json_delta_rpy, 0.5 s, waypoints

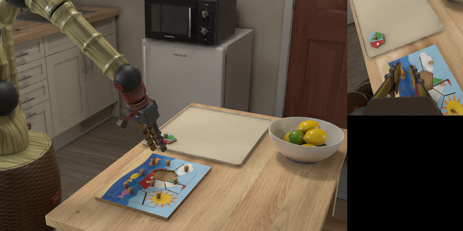R 583 13 83, 24 34 -91, 82 -57 0, 26. Base. Camera 903 -1303 743, -19 91 -38, 98 20 0

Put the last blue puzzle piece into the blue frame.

{"arm": {"position": {"x": -17.5, "y": 184.9, "z": -11.4}, "rotation": {"roll": -0.8, "pitch": 0.7, "yaw": -10.8}}, "base": {"forward": -0.1, "left": 0.3, "turn_left": 0.0}}
